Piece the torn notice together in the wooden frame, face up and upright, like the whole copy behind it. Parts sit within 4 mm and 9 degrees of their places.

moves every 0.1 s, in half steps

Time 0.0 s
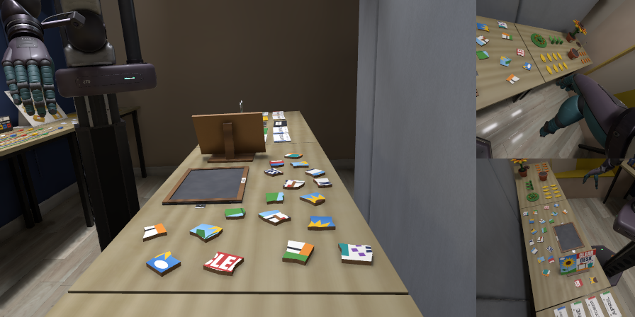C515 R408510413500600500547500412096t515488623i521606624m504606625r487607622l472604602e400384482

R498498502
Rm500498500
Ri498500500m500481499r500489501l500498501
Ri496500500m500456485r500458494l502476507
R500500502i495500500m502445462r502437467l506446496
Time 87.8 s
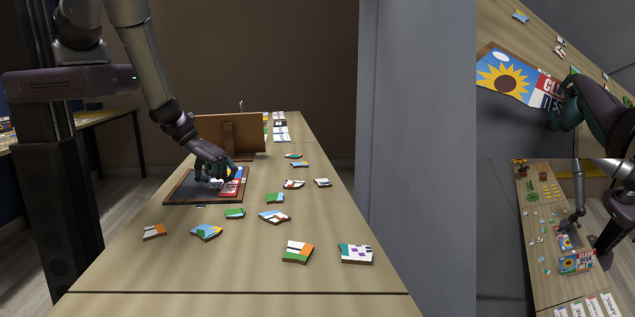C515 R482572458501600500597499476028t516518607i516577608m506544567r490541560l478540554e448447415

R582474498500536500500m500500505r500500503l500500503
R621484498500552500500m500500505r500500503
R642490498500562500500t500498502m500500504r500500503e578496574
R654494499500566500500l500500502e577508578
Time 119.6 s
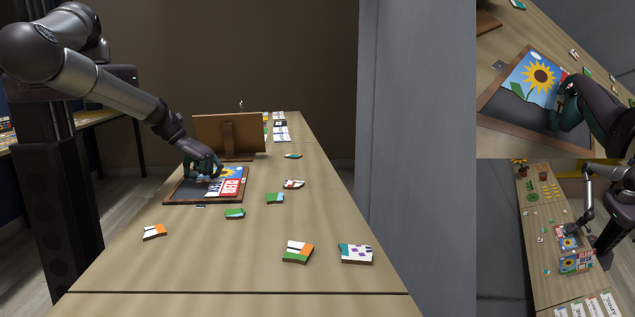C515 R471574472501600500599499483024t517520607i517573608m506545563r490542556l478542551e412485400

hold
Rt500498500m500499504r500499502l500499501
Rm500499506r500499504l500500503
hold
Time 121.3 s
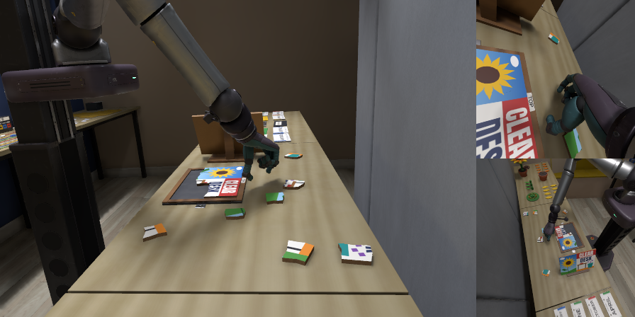C515 R514570461500600500567500575037t515511614i515583615m506543574r490540566l478541558e448447414

R630498467500406500500
R606508472500422500500
R574514479500444502500l500499501
R544512487500466500500
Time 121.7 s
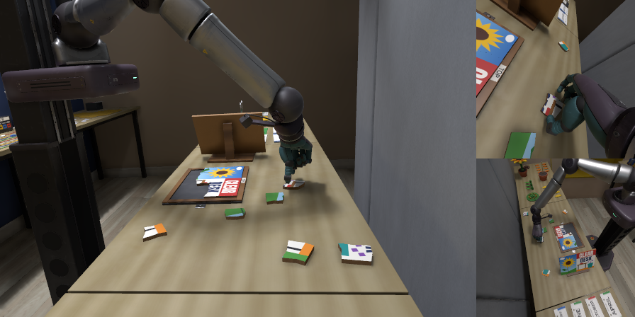C515 R532571457500600500528500596037t515511614i515583615m506543574r490540566l478539559e463457427

R520508494
R507504497500494500500
R500500500
hold
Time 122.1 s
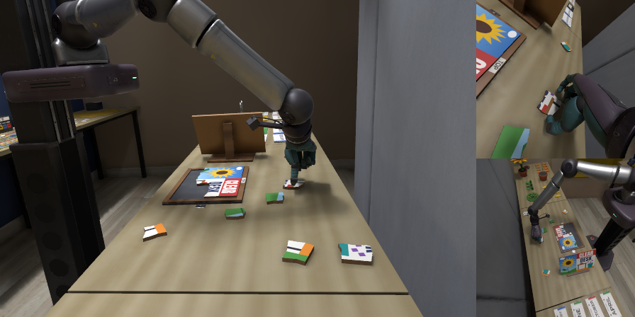C515 R533572456500600500524500597037t515511614i515583615m506543574r490540566l478539559e465461430

hold
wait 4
R498504500
R498510500
R498518500
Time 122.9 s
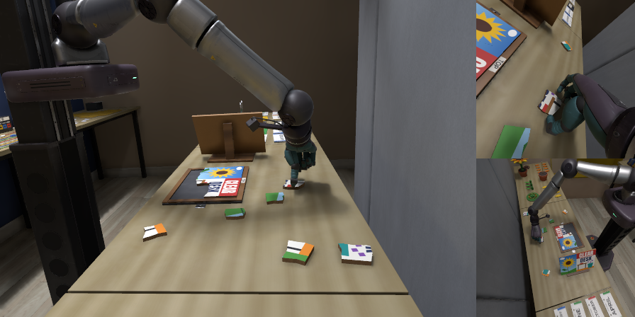C515 R533573456500600500524500597037t515511614i515583615m506543574r490540566l478539559e465462430

R498522500t501503495i501495492
R498520500t501505493
R498514500
Rt501504497i501496499
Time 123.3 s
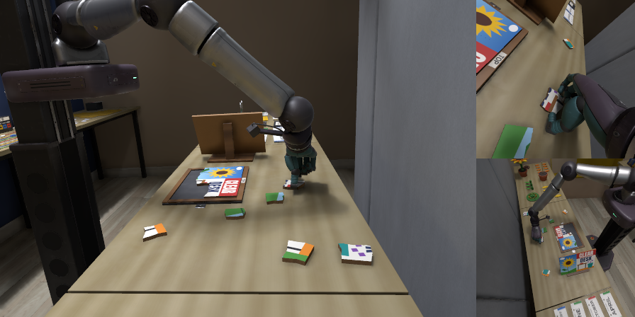C515 R534576456500600500524500597030t516516608i516578607m506543574r490540566l478539559e466465430

R498502502t501504498i501495500
Rt500504499
Rt500501500i500499500
Rt499504499i500496499m500500498r500501498l501500499
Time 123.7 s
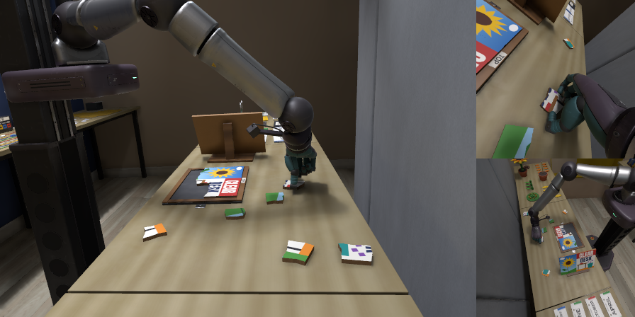C515 R534576456500600500524500597028t516517607i516576608m506543574r490540566l478539559e466465430

Rt500507499i501493498m500500497r500500497l501501497
Rt500508498i501492497m500500497r500500497
R498498502m500500497r500500497l501500497
R496486501500504498500i501491498m500500497r500500497l501500498
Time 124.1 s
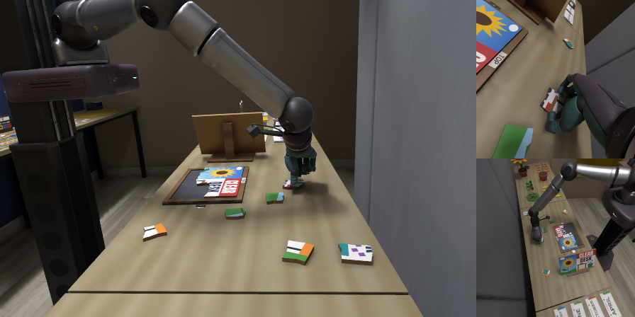C515 R533576456500600500524500597028t516517607i516576608m506544570r490540562l479539556e466465430

R490474500500510498500m500500497r500500497l500500498
R473462500500534498500m500500497r500500497l500500498
R452458502500562500500e453414455
R430466503500588500500m500500497r500501497l500501498e431408442
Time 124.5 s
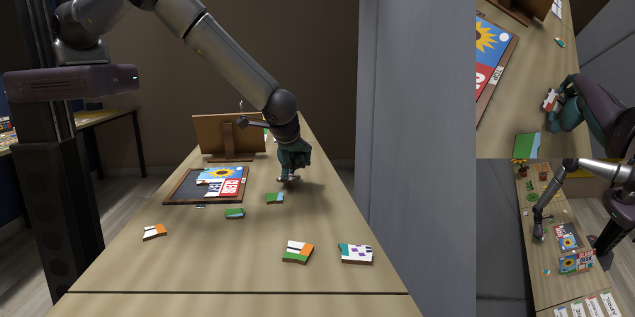C515 R529571456501600500545499589028t517517607i516576608m506544567r490540559l479540554e461456425

R416478502500606500500
R406490500500614500500m500500497l500501498
R405498502502616500500
R403500501500616500500i502491497m500501498r500501499l500501499
